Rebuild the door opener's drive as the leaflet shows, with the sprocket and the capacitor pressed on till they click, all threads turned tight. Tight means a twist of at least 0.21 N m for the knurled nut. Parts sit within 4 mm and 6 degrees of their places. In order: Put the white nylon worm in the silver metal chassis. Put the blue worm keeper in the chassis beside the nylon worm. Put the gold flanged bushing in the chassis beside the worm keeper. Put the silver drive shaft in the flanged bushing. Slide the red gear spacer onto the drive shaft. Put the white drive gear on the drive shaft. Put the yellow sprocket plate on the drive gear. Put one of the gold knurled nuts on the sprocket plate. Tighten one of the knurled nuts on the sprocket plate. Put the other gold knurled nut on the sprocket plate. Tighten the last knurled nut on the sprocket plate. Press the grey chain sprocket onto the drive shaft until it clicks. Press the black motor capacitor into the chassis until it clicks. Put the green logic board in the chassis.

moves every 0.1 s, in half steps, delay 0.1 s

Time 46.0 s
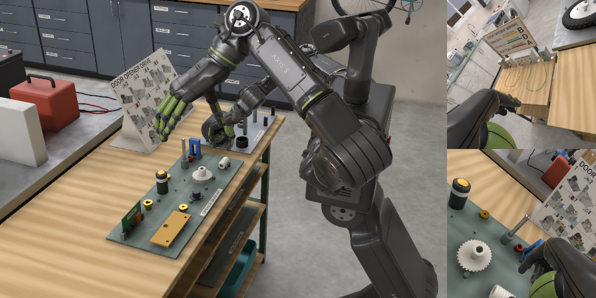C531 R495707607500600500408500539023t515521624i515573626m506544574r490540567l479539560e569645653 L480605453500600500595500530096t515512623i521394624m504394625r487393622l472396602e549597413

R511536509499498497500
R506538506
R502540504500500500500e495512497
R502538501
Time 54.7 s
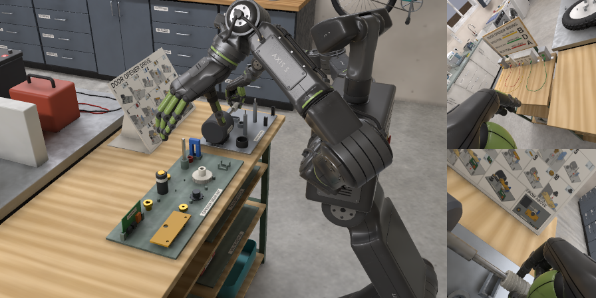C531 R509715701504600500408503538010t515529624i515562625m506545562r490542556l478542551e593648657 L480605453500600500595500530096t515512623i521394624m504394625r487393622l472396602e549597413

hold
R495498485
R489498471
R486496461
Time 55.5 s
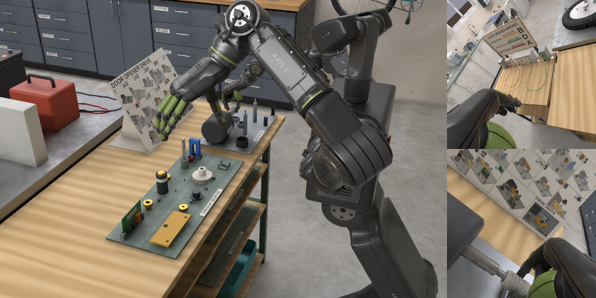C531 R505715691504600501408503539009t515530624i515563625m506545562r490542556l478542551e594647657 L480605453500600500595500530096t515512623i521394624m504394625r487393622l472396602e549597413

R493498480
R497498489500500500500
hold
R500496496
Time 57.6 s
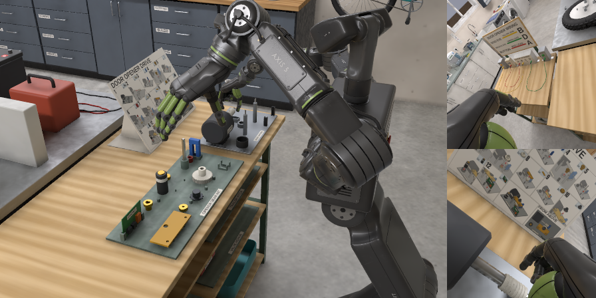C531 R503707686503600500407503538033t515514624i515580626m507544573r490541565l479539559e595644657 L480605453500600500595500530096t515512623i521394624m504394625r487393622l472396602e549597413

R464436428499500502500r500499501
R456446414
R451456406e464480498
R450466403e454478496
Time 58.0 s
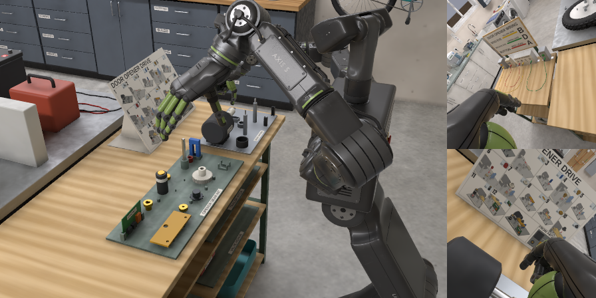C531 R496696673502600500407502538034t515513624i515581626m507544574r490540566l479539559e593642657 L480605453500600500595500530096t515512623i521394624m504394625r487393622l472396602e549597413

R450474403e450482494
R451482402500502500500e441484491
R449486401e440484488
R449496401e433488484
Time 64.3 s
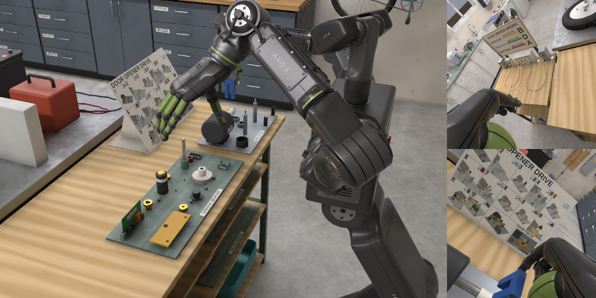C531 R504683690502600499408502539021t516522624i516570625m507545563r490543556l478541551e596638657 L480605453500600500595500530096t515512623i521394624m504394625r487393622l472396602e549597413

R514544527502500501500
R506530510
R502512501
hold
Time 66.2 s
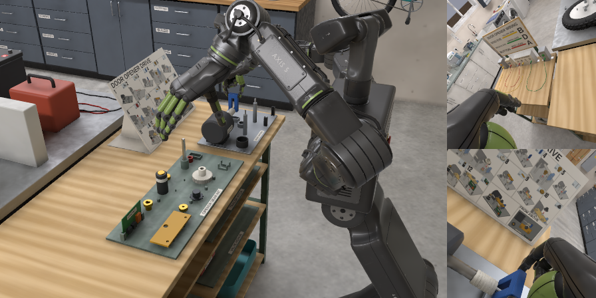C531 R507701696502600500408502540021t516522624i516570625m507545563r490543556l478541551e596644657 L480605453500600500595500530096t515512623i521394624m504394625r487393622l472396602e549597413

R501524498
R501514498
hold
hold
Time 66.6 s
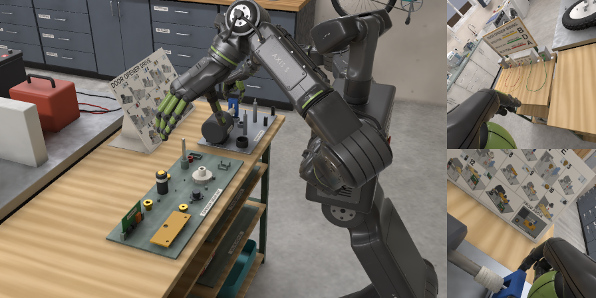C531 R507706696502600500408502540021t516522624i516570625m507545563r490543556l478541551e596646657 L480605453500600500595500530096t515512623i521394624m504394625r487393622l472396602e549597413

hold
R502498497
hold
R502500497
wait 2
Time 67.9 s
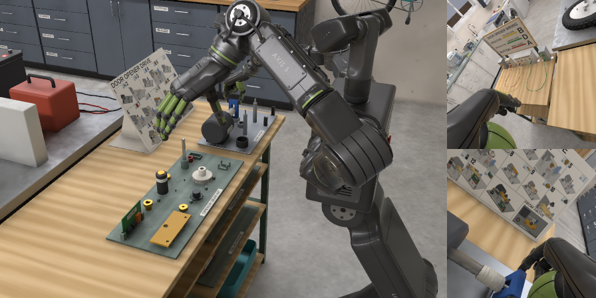C531 R507707696502600500408502540021t516522624i516570625m507545563r490543556l478541551e596645657 L480605453500600500595500530096t515512623i521394624m504394625r487393622l472396602e549597413

R501506498
R501506498
R503508499
R501508498
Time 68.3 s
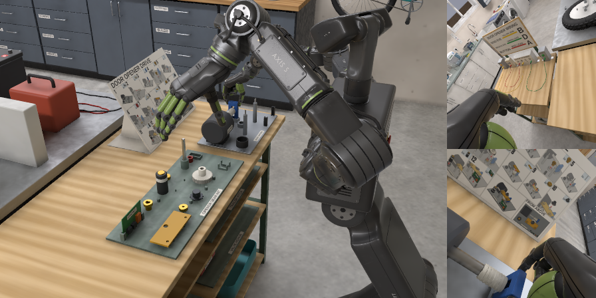C531 R507709696502600500408502540021t516522624i516570625m507545563r490543556l478541551e595646657 L480605453500600500595500530096t515512623i521394624m504394625r487393622l472396602e549597413

R501508498
R501506498
R501504498
R501502498t504528491
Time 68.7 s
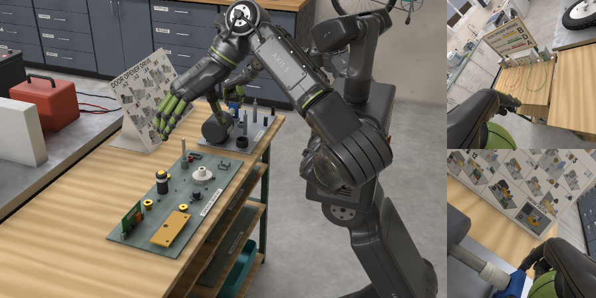C531 R507711696502600500408502540021t516522624i516570625m507545563r490543556l478541551e595646657 L480605453500600500595500530096t515512623i521394624m504394625r487393622l472396602e549597413

hold
hold
R501498498t503521495i502479494
Rt500507499i500493499
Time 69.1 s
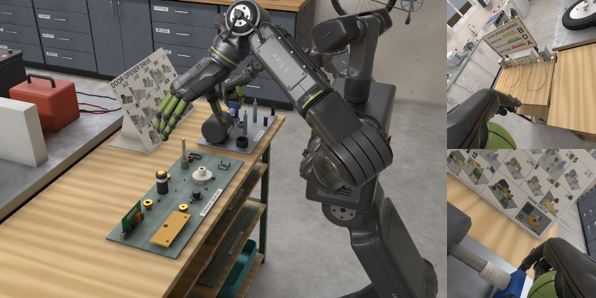C531 R507712696502600500408502540021t517522624i516570625m507545563r490543556l478541551e595646657 L480605453500600500595500530096t515512623i521394624m504394625r487393622l472396602e549597413

Rt499499500i500501500
R501498498500498500500t499497500i500503500
Rt500496500i501504500
Rt499496500i500504500m500499505r500498504l500500503
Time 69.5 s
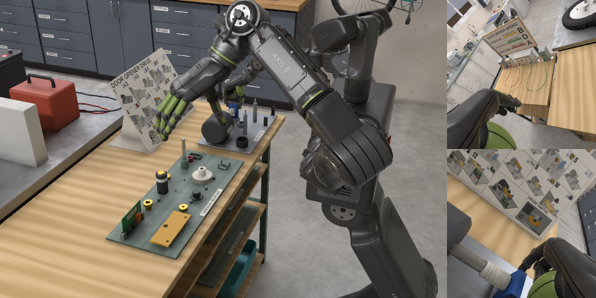C531 R507712696502600500408502539025t516520624i516573626m507545563r490543556l478541551e595646657 L480605453500600500595500530096t515512623i521394624m504394625r487393622l472396602e549597413

Rt499498500m500499506r500499504l500499503
Rt499500500i499501500m500500506r500498507l501498506
Rm500499506r500500502l500500502
Rt500497500i500504500m499499508l500500501
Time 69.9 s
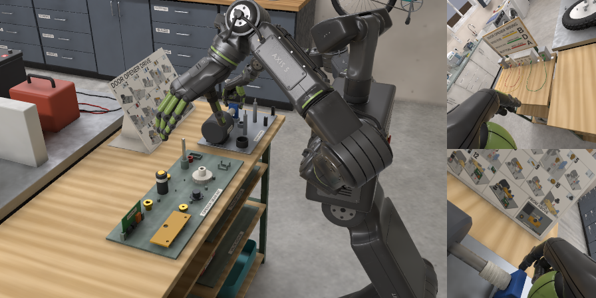C531 R507712696502600500408502539029t516517624i516577626m507544569r490541561l478540555e595646657 L480605453500600500595500530096t515512623i521394624m504394625r487393622l472396602e549597413

Rt499488501i503514501m499502523r499500500
Rt500479500i505523500m498523543r500500502l500499501
Rt500476498i506522498m500555544r500499503l501499502
Rt500483498i506514498m501553527r500499503l501499503
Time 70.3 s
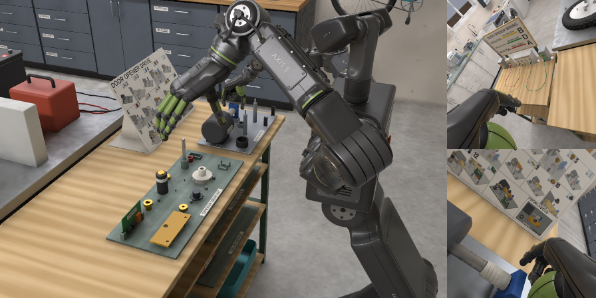C531 R507712696502600500408502539050t515505625i518592627m505547598r490541562l478540556e595646657 L480605453500600500595500530096t515512623i521394624m504394625r487393622l472396602e549597413

Rm501537511r500500502
Rm501520501r500500502l500500502
Rm501509500
hold
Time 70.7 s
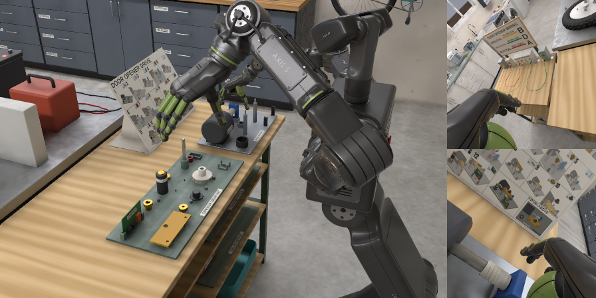C531 R507712696502600500408502539096t515488623i524604625m506602626r490540565l479539559e595646657 L480605453500600500595500530096t515512623i521394624m504394625r487393622l472396602e549597413

Rt500502501i500499501m500499500
R502484497t500516502i500488501m500488500
R501464498t500516501
R501444487t500511500i500490499m500489499
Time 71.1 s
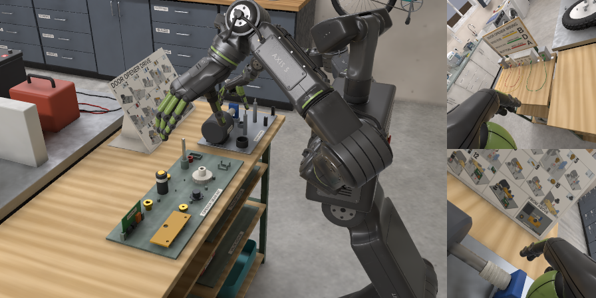C531 R507710696502600500408502539087t515496625i524596626m506599626r490540566l478539560e596646657 L480605453500600500595500530096t515512623i521394624m504394625r487393622l472396602e549597413

R500432468i500491500m500489500
R498436436500498500500i500489500m500488500
R493450405t500502498i500488500m500488500
R487468388498496499500t500510500i500490500m500488500
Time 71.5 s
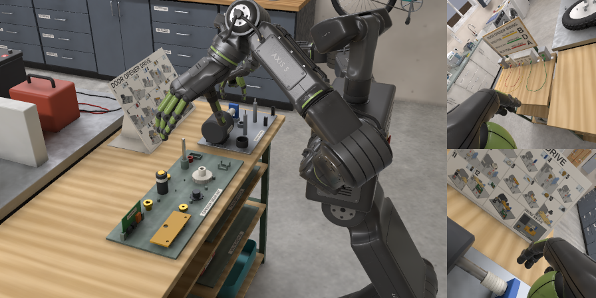C531 R507698689502600500408502539066t515504625i524584626m506586625r490540566l478539560e600643657 L480605453500600500595500530096t515512623i521394624m504394625r487393622l472396602e549597413

R481478382498494499500t500512500m500495500e501488498
R477486382498492499500t500511500m500496500e488486500
R471490383498492499500t500502500i500497500m500497500l501500499
R470494385498494499500t501510498i499493498m500492498r500500498l501500498
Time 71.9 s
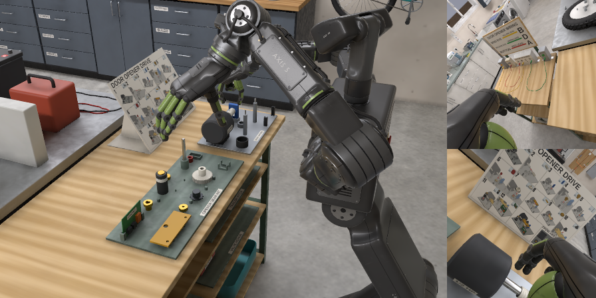C531 R503693665502600500406502535045t515516624i524575626m506576625r490540566l478539560e601641657 L480605453500600500595500530096t515512623i521394624m504394625r487393622l472396602e549597413

R467498386498494499500t500503499i500498499m500498499r500500499l501500500
R465500386498494499500t500501500i500503500m500502500r500500501l500500501
R462500387500494500500m500504501r500500501e435490496
R457500387500492500500e420486490
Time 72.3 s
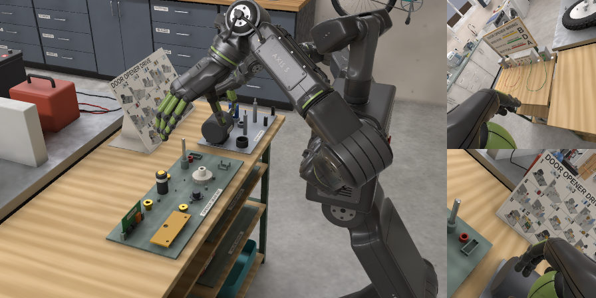C531 R495693638502600500405502531039t515520624i524573625m506573625r490540566l479539560e587639656 L480605453500600500595500530096t515512623i521394624m504394625r487393622l472396602e549597413

R455502390498492499500e416486485
R454504392497494501500e411488478
R452506395499494502500
R449506393500494500500
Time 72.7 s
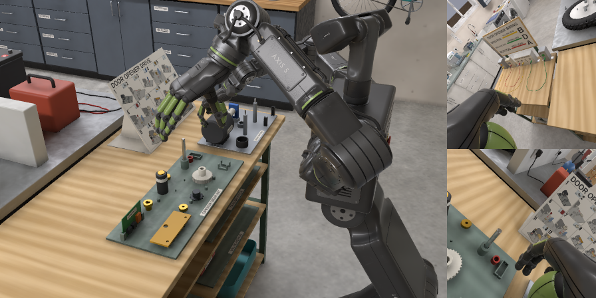C531 R486694618502600500404502527040t515519624i524574625m506574625r490540566l479539560e573637653 L480605453500600500595500530096t515512623i521394624m504394625r487393622l472396602e549597413

R447508397500494500500
R443510399500494500500
R440512400499494502500e409504442
R439514402499494502500e411504431
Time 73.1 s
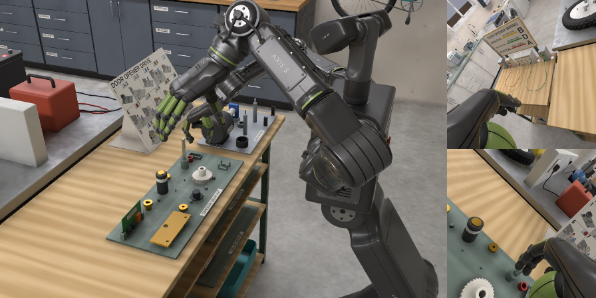C531 R472696593502600500402502522040t515519624i524574625m506574625r490540566l479539560e547638640 L480605453500600500595500530096t515512623i521394624m504394625r487393622l472396602e549597413

R437514405500494500500e416506425
R436518407500494500500e424510420
R434518410499492502500
R431524416
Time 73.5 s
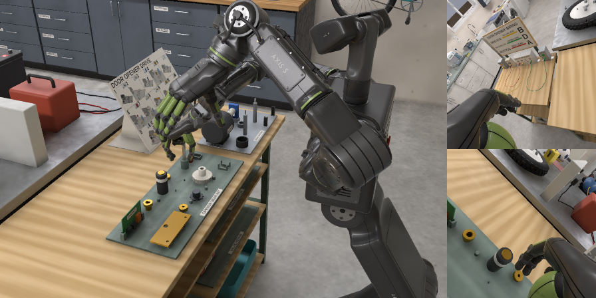C531 R460699574502600500402502518040t515519624i524574625m506574625r490540566l479539560e534639628 L480605452500600500595500530096t515512623i521394624m504394625r487393622l472396602e549597413

R428526418499496502500
R432532425501496503500
R440536439500496504500
R456538460
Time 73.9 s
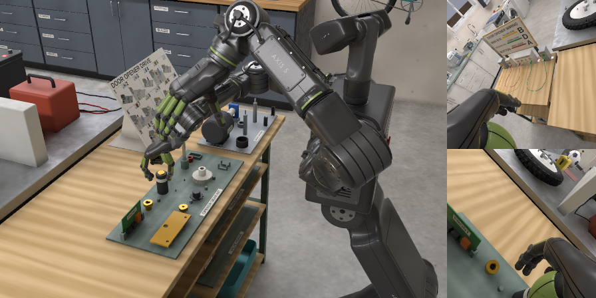C531 R445706556503600500401503514040t515519624i524574625m506574625r490540566l479539560e522645608 L480605452500600500595500530096t515512623i521394624m504394625r487393622l472396602e549597413

R474538478e490550457
R488526493e497542477
R499512502
hold
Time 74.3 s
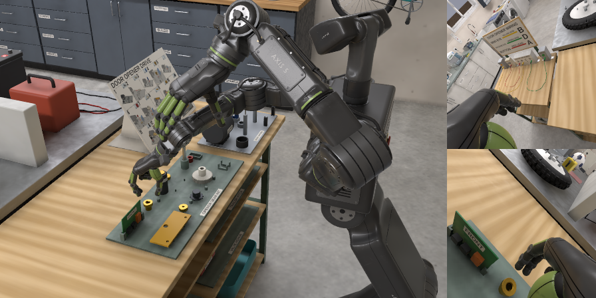C531 R438714549502600500401502513040t515519624i524574625m506574625r490540566l479539560e519654598 L480605452500600500595500530096t515512623i521394624m504394625r487393622l472396602e549597413

hold
hold
hold
hold
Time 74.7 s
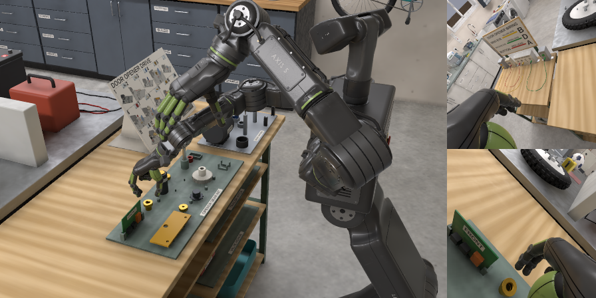C531 R438714550501600500401501513040t515519624i524574625m506574625r490540566l479539560e519654598 L480605452500600500595500530096t515512623i521394624m504394625r487393622l472396602e549597413

R502498504
hold
hold
hold
R501510503501500498500e499516490
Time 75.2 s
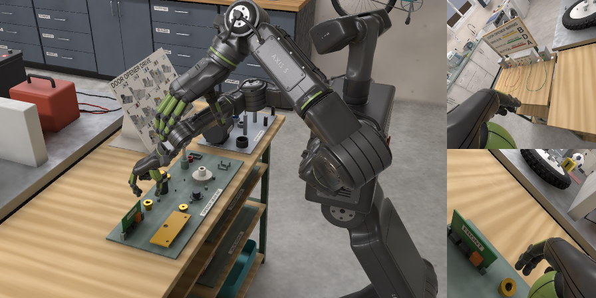C531 R438714550501600500401501513040t515519624i524574625m506574625r490540566l479539560e519654598 L480605453500600500595500530096t515512623i521394624m504394625r487393622l472396602e549597413

R500524504503500499500e503532490
R500532504
R502532504
R503526502
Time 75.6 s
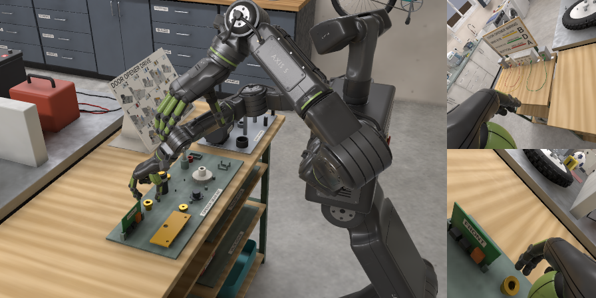C531 R437719550502600501401502513040t515519624i524574625m506574625r490540566l479539560e519659597 L480605452500600500595500530096t515512623i521394624m504394625r487393622l472396602e549597413

R503520502
R502508501
hold
hold
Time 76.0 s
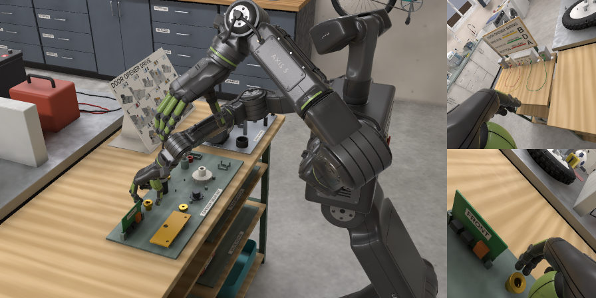C531 R437723551502600501401501513040t515519624i524574625m506574625r490540566l479539560e520661596 L480605452500600500595500530096t515512623i521394624m504394625r487393622l472396602e549597413

hold
Rt500512500i500489500m500489500
hold
Rt500512500i500489500m500489500
Rt500502499i500501499m500501499l500500499
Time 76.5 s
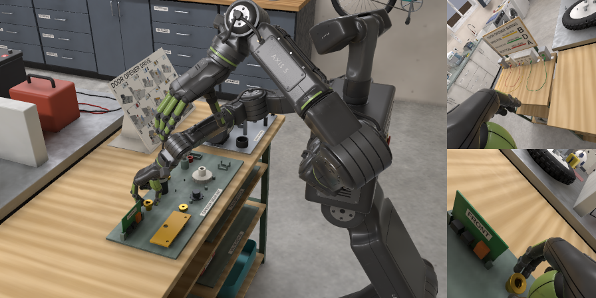C531 R437723550501600501401501513025t515527624i524566626m506566625r490540566l479539560e520661596 L480605452500600500595500530096t515512623i521394624m504394625r487393622l472396602e549597413

Rt501509497i499498499m500498498r500500497l500500498
Rt502516494i499495497m499495496l501500497
Ri499493498m499493497r500500497
Rt501515496i499490498m500490497r500500497l501501497
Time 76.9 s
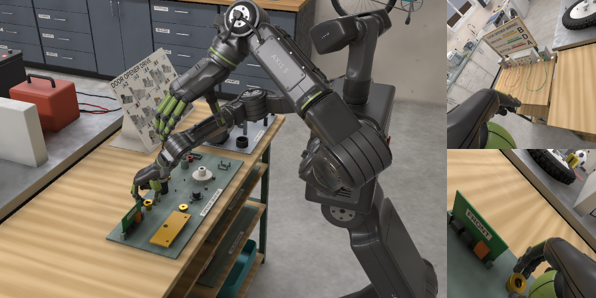C531 R437723551502600501401501513023t515529624i524567625m506567625r490540564l479539558e520661596 L480605452500600500595500530096t515512623i521394624m504394625r487393622l472396602e549597413

Rr500500497
Rm500491497r500500497l500500498
Rt501517495r500500497l500500498
R503486502
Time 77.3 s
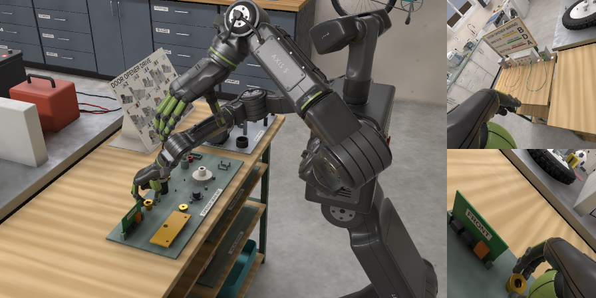C531 R437723551501600501401501513022t515528624i524565625m506565625r490540560l479540554e520661596 L480605452500600500595500530096t515512623i521394624m504394625r487393622l472396602e549597413

R503464502r500501498l500501498
R508438510500502500500
R516418521500506500500
R527414541500512500500r500501499l500501499
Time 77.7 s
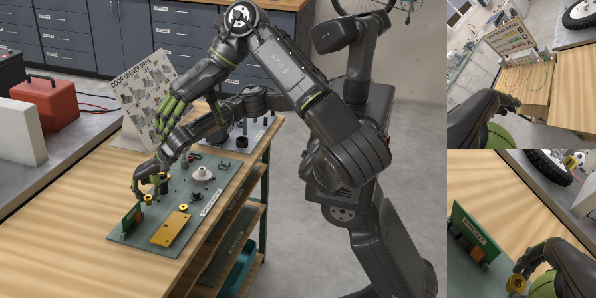C531 R438717551501600501401501514022t515528624i524565625m506565625r490541558l479541552e520658598 L480605452500600500595500530096t515512623i521394624m504394625r487393622l472396602e549597413

R540416563501520498500e515450557
R549426582501528498500e525456568
R557440592500536500500m500493497r499501499e534464573
R560454596498538499500e535476567
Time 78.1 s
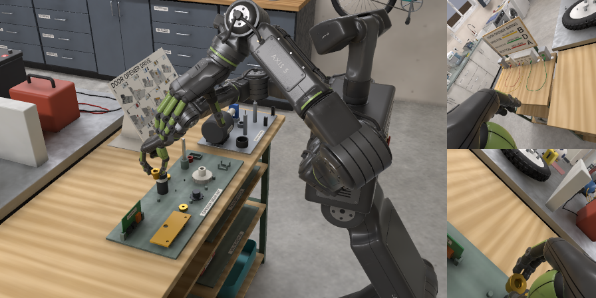C531 R445699564501600501404501528022t515528624i524565625m506565625r490541557l478542551e523649611 L480605452500600500595500530096t515512623i521394624m504394625r487393622l472396602e549597413

R561464601499538497500e539480567
R562470604501538498500e544482563
R564474605501540498500e548486561
R564480605499540497500e552492558
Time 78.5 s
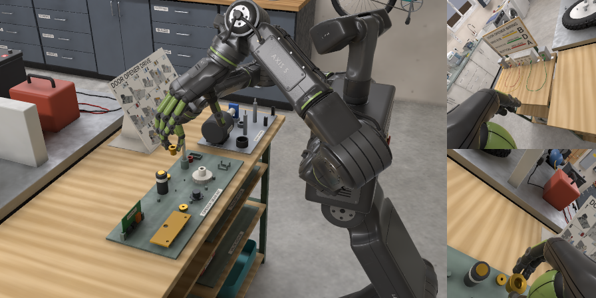C531 R457691585501600501415500553022t515528624i524565625m506565625r490542556l478542551e532644626 L480605453500600500595500530096t515512623i521394624m504394625r487393622l472396602e549597413

R563486606499540497500e555494556
R564490607501538498500e557496552
R565492606501538498500e561500550
R564494605501538498500e561500545
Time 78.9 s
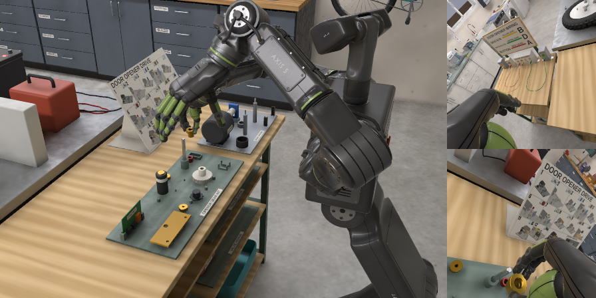C531 R470688607502600500434501575022t515528624i524565625m506565625r490542556l478542551e544643638 L480605453500600500595500530096t515512623i521394624m504394625r487393622l472396602e549597413

R563498606501540498500e563502542
R563500606501540498500e562500536 Le498500499
R564504605499538497500e561504531
R564504605500538500500e566502530
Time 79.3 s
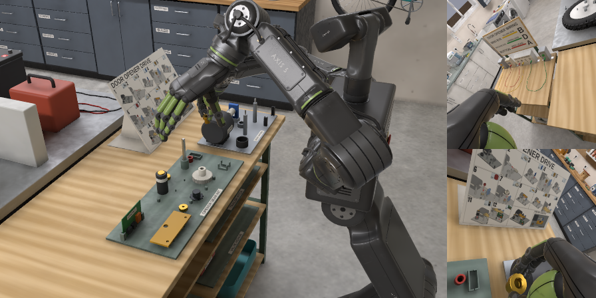C531 R484688629502600500459501591022t515528624i524565625m506565625r490542556l478542551e558643648 L480605453500600500595500530096t515512623i521394624m504394625r487393622l472396602e548597413

R562506604500538500500
R564510605501538498500
R562516604501538498500
R560522603500538500500
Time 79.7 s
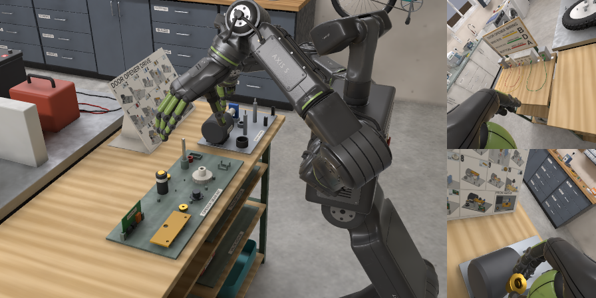C531 R497689652503600500486501599022t515528624i524565625m506565625r490542556l478542551e571644653 L480605453500600500595500530096t515512623i521394624m504394625r487393622l472396602e548597413

R561528601500536500500e545506510
R558538594500530500500e546506509
R554552590502522501500e538512506
R541566568503514499500
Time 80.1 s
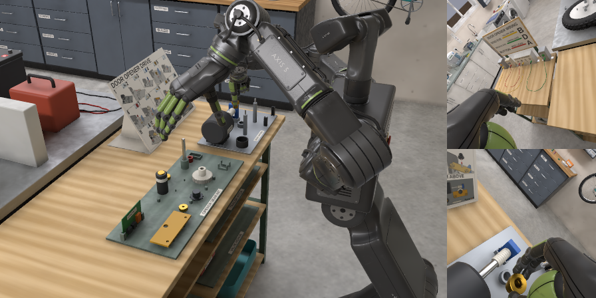C531 R509696673503600498512501599022t515528624i524565625m506565625r490542556l478542551e582646656 L480605453500600500595500530096t515512623i521394624m504394625r487393622l472396602e548597413

R524570538501508498500
R509568512
R502554501
R499532497
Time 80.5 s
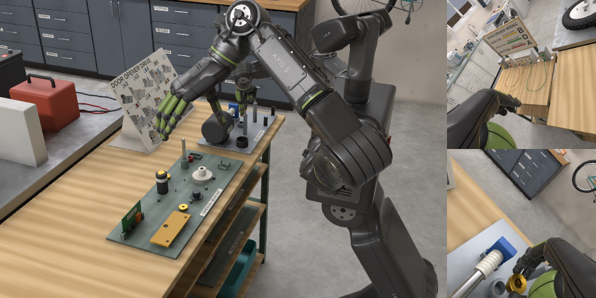C531 R515711684504600498519501598022t515529624i524565625m506565625r490542556l478542551e585651656 L480605453500600500595500530096t515512623i521394624m504394625r487393622l472396602e548597413

hold
R501500498
Rt503517495i498491497m500493498r500501499
hold
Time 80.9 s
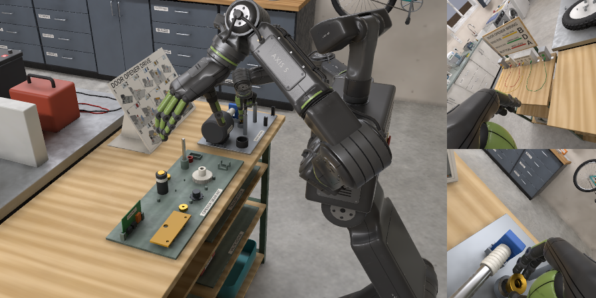C531 R515716683503600499519501598022t515529624i524565625m506565625r490542556l478542551e584653656 L480605453500600500595500530096t515512623i521394624m504394625r487393622l472396602e548597413

hold
hold
R499496497
hold
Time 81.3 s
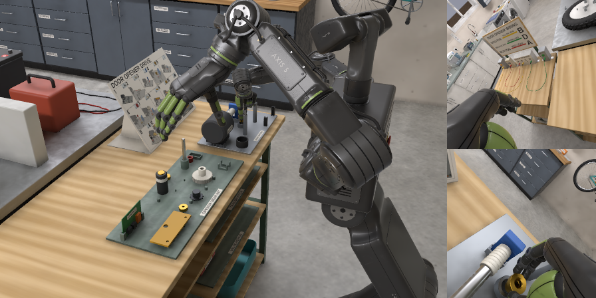C531 R515716684503600499519501598022t516528624i524565625m507565625r490543556l478542551e584653656 L480605453500600500595500530096t515512623i521394624m504394625r487393622l472396602e548597413

R499496497
hold
hold
hold
R500500500501500503500
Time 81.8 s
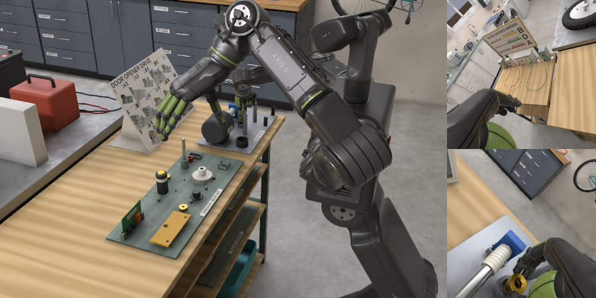C531 R515716683503600499519501598022t516528624i524565625m507565625r490543556l478542551e584653656 L480605453500600500595500530096t515512623i521394624m504394625r487393622l472396602e548597413

R500502500502500504500
R500506500
R500506500t501517495
R501508498
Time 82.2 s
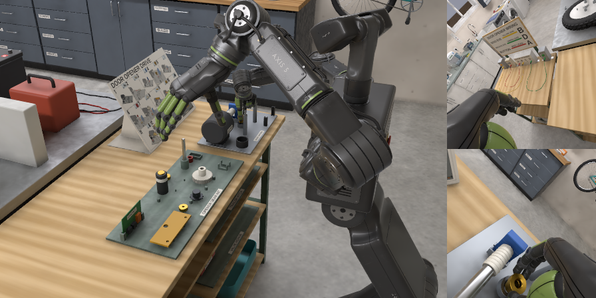C531 R515717683502600500519500598022t516528624i524565625m507565625r490543556l478542551e584653656 L480605453500600500595500530096t515512623i521394624m504394625r487393622l472396602e548597413

R503508499
R503508499
R501510498
R501508498
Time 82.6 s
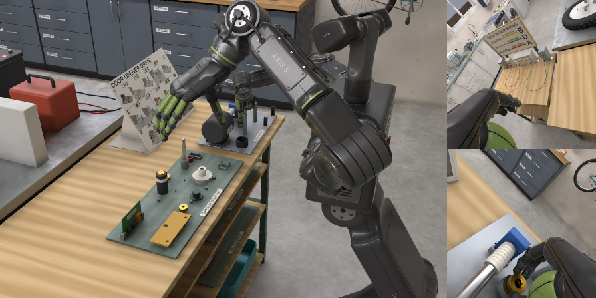C531 R515719684502600500519500598022t515528624i524565625m507566625r490543556l478542551e584654656 L480605453500600500595500530096t515512623i521394624m504394625r487393622l472396602e548597413

R501506498
R501506498
R501506498
R501504498
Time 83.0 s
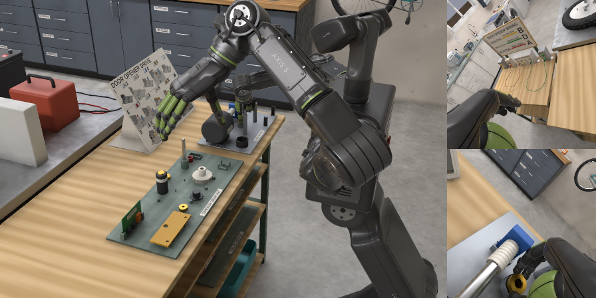C531 R515721684502600500519500598022t515528624i524565625m507566625r490543556l478542551e584655655 L480605453500600500595500530096t515512623i521394624m504394625r487393622l472396602e548597413

hold
hold
Rt501508498i499495499m500496499
Rt500499500i500499500m500499500
R501498498500498500500t500498500i500502500m500502500
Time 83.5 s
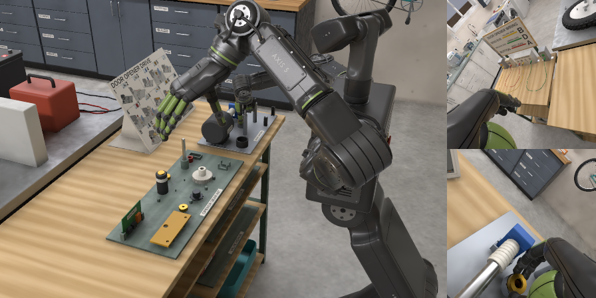C531 R515721684502600500519500598022t515528624i524566625m507565625r490543556l478542551e584655655 L480605453500600500595500530096t515512623i521394624m504394625r487393622l472396602e548597413

Rt500496500i500504500m500505500
Rt500496500i500505500m500505500
Rt500497500
Rm500502500r500499504l500499502
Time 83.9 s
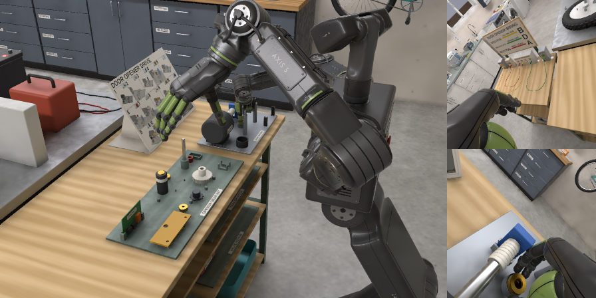C531 R515722683502600500518500598032t515523624i524571625m507570625r490543556l478542551e584655655 L480605453500600500595500530096t515512623i521394624m504394625r487393622l472396602e548597413

Rt500499500l501498505
Rr500497504
Rr500497504l500500503
R503498499t500499500r500498503l500500503
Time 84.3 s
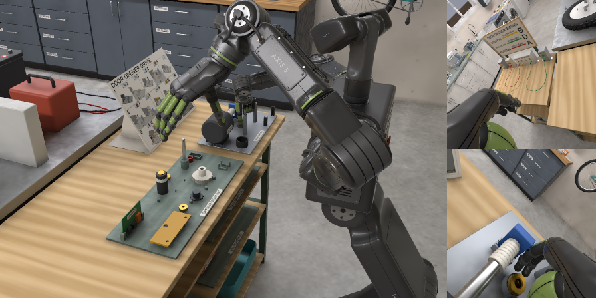C531 R515722684502600500518500598034t515522624i524572625m507572625r490541560l479540555e584655655 L480605453500600500595500530096t515512623i521394624m504394625r487393622l472396602e548597413

Rr500500502l500500502
Rr500500502l500500502
hold
Rr500500502
Rr500501501l501499501
